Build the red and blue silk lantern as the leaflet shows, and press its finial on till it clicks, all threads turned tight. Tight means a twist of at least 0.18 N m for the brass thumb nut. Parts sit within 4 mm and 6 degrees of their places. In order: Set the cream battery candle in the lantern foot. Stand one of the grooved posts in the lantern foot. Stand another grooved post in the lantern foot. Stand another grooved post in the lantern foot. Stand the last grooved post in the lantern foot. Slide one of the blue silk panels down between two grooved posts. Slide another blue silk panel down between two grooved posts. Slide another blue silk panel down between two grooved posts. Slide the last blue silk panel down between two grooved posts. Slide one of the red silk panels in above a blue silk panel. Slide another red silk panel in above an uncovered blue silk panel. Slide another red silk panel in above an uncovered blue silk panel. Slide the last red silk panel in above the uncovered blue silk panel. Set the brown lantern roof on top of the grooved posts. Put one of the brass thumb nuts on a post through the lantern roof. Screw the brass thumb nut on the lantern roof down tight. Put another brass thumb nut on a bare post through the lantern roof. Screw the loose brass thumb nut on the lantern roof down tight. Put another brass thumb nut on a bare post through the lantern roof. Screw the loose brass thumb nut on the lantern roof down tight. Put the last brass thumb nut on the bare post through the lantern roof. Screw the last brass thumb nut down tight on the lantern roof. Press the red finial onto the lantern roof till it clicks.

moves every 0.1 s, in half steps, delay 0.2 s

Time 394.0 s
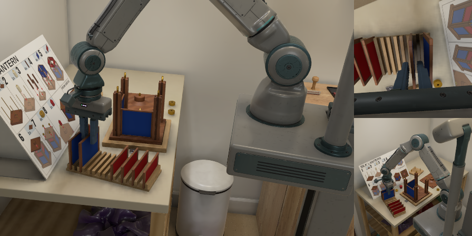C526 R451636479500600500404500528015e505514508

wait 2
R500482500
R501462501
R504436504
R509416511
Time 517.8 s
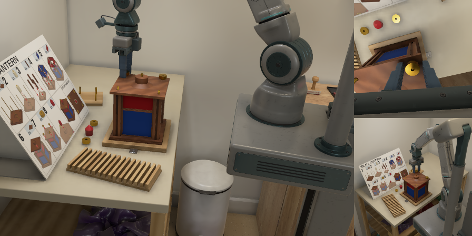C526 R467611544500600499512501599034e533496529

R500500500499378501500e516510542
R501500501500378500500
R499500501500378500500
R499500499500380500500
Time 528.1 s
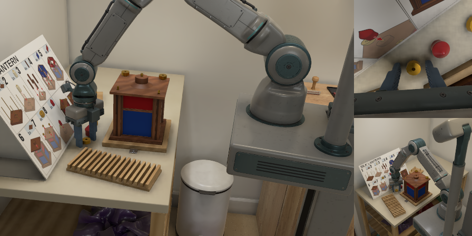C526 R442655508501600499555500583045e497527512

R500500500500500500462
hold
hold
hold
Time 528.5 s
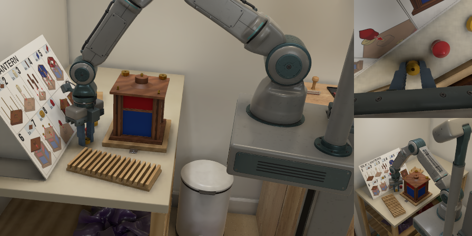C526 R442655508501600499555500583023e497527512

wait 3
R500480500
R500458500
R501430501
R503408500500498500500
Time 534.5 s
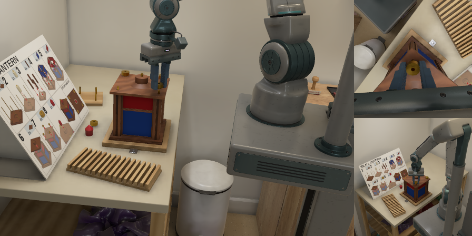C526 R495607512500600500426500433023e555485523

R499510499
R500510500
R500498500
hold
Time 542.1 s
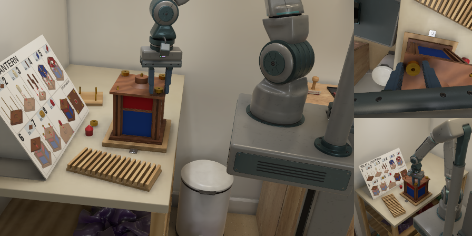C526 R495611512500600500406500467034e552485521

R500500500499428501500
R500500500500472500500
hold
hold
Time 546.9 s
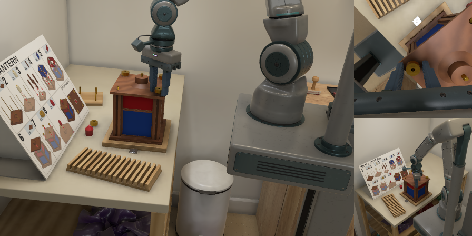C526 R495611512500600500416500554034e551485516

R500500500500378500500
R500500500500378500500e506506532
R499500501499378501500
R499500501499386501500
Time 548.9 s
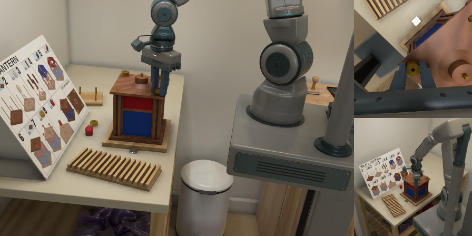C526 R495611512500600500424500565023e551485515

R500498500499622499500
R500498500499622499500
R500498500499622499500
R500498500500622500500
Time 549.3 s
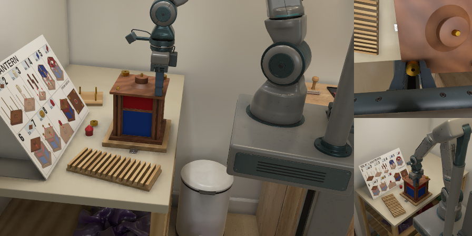C526 R495611512500600499515501599023e551485512

R500498500500622500500
R500498500500622500500
R500498500500622500500
R500498500500622500500
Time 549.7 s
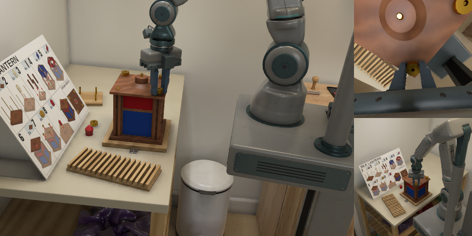C526 R495611512500600499587500550023e551484508

R500498500500622500500
R500498500500622500500
R500498500500622500500
R500498500500622500500e498498496
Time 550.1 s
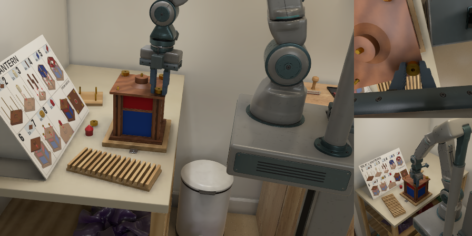C526 R495611512499600499593500463023e550484506

R500498500499606501511
R500498500499522501500
R501500499500432500500
R500500500501388499500
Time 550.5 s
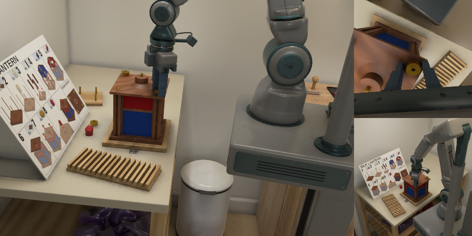C526 R495611512499600500541500409034e550484504

R500500500500378500500
R500500500500378500500
R501500501500378500500
R500500500500378500500
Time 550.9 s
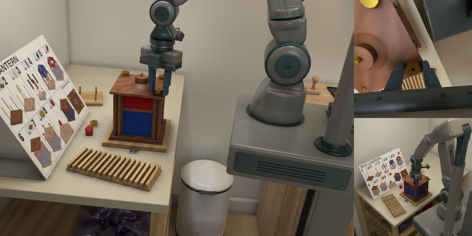C526 R495611512499600499590500456034e550484506

R500500500500378500500
R500500500500378500500
R500500500500378500500
R500500500500378500500
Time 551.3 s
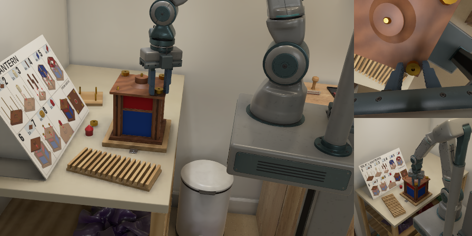C526 R495611512500600499585501552034e550484509

R500500500500378500500
R500500500500378500500
R501500501500378500500
R501500501499378501500
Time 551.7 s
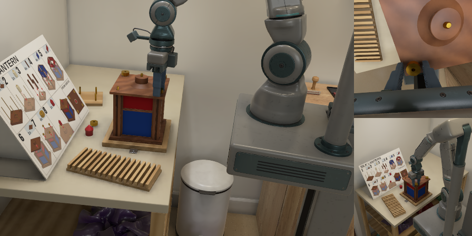C526 R495611512501600499512501599034e550484511

R500500500499378501500
R500500500501378501500
R500500500501378501500e505504524
R500500500500378500500
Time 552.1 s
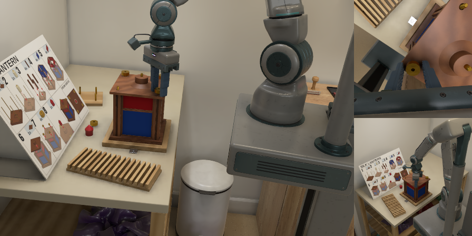C526 R495611512501600499438501579034e551485515

R500500503500378500500
R500500500500378500500
R500500500500380500500
R500500500499380501500
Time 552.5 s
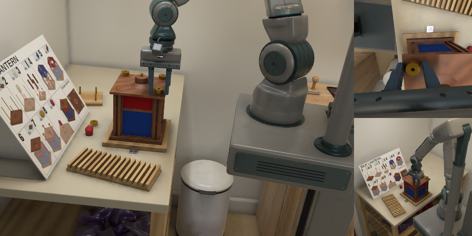C526 R495611512500600500401500489034e552486520

R500500500499386501500
R500500500501428501500
R500500500501474501500
R500500500500496500500
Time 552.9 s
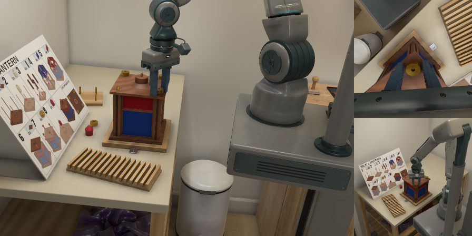C526 R495611512500600500441500419034e552487526

R500500500
R500500500500508500466
R500500500500550500500
R500500500500596500500
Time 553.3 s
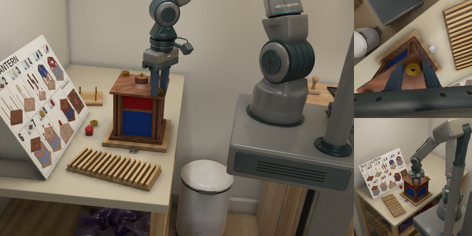C526 R495611512500600500445500417032e552487527

R500500500500618500500
R500500500499622499500
R500500500499622499500
R500500500500622500500
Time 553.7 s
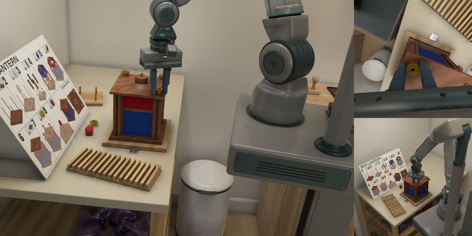C526 R495611512500600500404500470025e552486522

R500500500500622500500
R500500500500622500500
R500500500499622499500
R500500500499622499500
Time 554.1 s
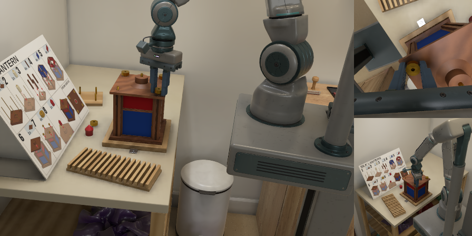C526 R495611512500600500417500557025e551485516

R500500500499622499500
R500500500499622499500
R500498500499622499500
R500498500499622499500
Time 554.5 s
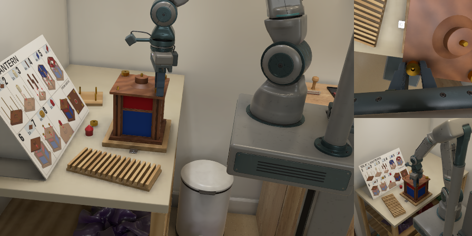C526 R495611512500600499493501600025e551485512

R500500500499622499500
R500500500500622500500
R499498501500622500500
R499498501500622500500
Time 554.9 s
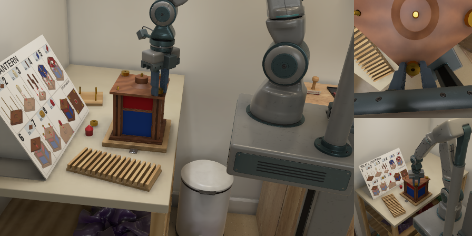C526 R495611512500600499573501568025e550484509

R500498500500622500500e500500494
R500500500500622500500
R500498500500622500500
R500498500499622499500
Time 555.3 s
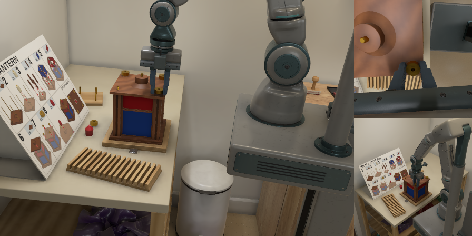C526 R495611512499600499599500485025e550484507

R500498500499622499500
R500498500500604500510
R500500500500522500509
R500500500500432500500
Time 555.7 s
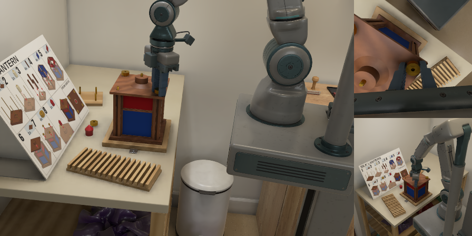C526 R495611512499600499551500414025e550484504

R501500501500388500500
R500500500500378500500
R500500500500378500500
R500500500500378500500
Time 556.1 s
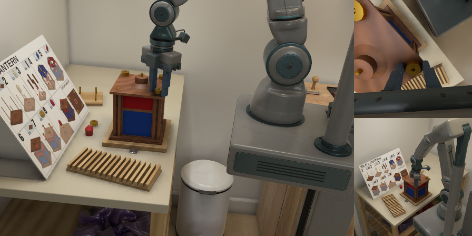C526 R495611512499600499577500437035e550484505

R500500500500378500500
R500500500500378500500
R500500500500378500500
R500500500500378500500
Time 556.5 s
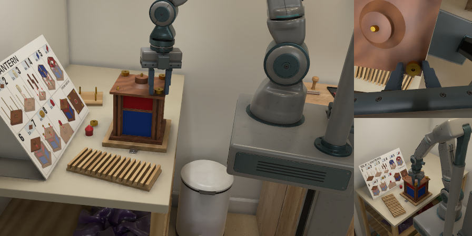C526 R495611512500600499598500521034e550484507

R500500500499378501500
R500500500499378501500
R501500501501378501500
R500500500501378501500e504502520
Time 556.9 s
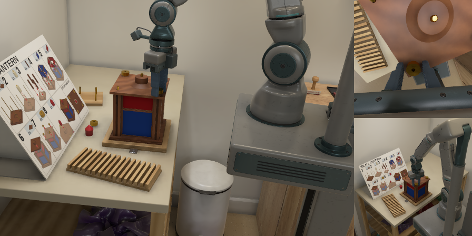C526 R495611512500600499534501594034e550484510

R500500500500378500500
R501500501500378500500
R500500500500378500500
R500500500500378500500
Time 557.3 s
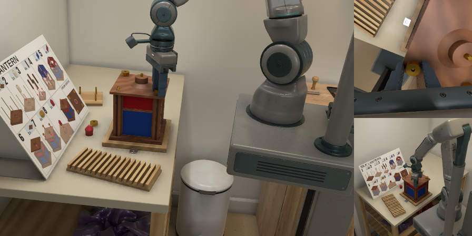C526 R495611512500600499457501590034e551485514

R500500500500378500500
R500500500501378501500
R500500500501378501500
R500500500500378500500e504506534
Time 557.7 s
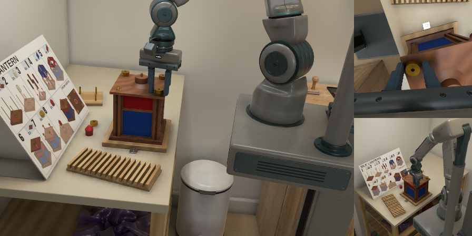C526 R495611512501600500401501512034e551485518

R500500500500380500500
R499500501499388501500
R500500500500428500500
R500500500500472500500
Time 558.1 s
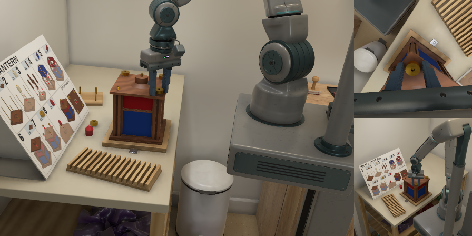C526 R495611512500600500428500430034e552486524

hold
hold
R501500501500548500466
R501500501500594500500
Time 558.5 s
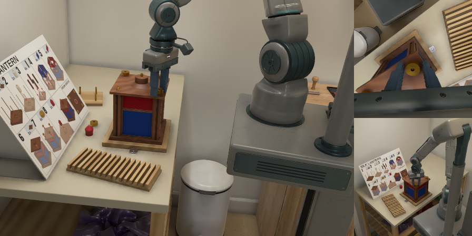C526 R495611512500600500446500416034e552487527

R501500499500612500500
R501500499499608499500
R501500499499582499500
R500500497500554500500
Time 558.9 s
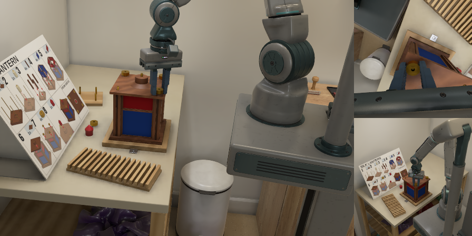C526 R495611513500600500406500465023e552486522

R499500499500540500500
R499500499500538500500
R499500499500536500500
R499500499500542500500
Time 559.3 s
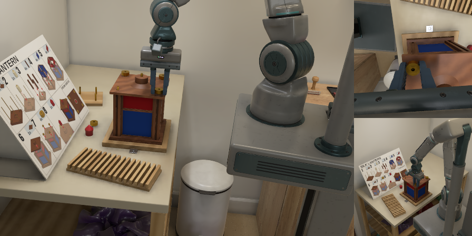C526 R495611513500600500400500506023e551485519

R499500499500568500500
R499500499500590500500
R499500499499578499500
R499500499499554499500
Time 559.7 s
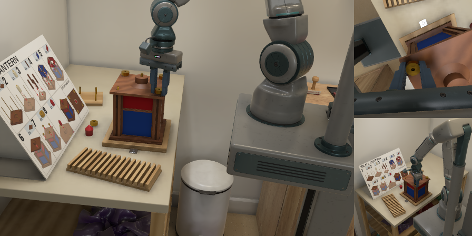C526 R495611513500600500407500538023e551485517

R500500500500542500500
R500500500500484500500
R500500500500466500500
hold
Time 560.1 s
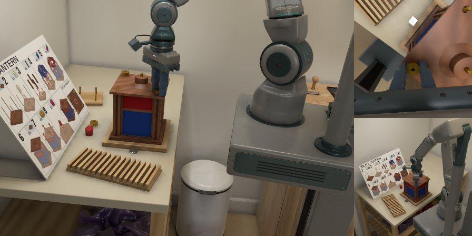C526 R495611512500600500434500575023e551485515

hold
hold
R500500500500520500500
R500500500500538500500
R500500500500528500500
